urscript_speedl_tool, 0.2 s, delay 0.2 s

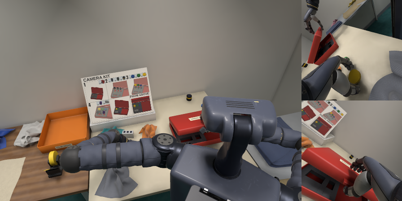R 248 823 742, -7 94 34, -19 -34 92, 60, tips 15 9 124, 21 84 125, 4 84 125, -13 85 121, -27 87 109. L -142 960 627, 0 100 -1, -100 0 -3, 58, tips 15 -10 124, 24 -83 126, 6 -83 125, -10 -41 63, -21 -39 56. Base. Camera 977, -4 64 76, 100 7 0

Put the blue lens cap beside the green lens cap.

speedl(in_tool([0.000, 0.000, 0.000, 0.00, 0.00, 0.00]), a=5) # right
rq_move(102) # right
set_thumb([0.000, 0.000, 0.000]) # right
set_index([0.000, 0.000, 0.000]) # right
set_middle([0.000, 0.000, 0.000]) # right
set_ring([0.000, 0.000, 0.000]) # right
set_little([0.000, 0.000, 0.000]) # right
speedl(in_tool([0.000, 0.001, -0.039, 0.00, 0.00, 0.00]), a=5) # left
rq_move(100) # left
set_thumb([0.000, 0.000, 0.000]) # left
set_index([0.000, 0.000, 0.000]) # left
set_middle([0.000, 0.000, 0.000]) # left
set_ring([0.000, 0.005, 0.003]) # left
set_little([0.000, 0.000, 0.000]) # left
set_base([0.000, 0.000, 0.00])
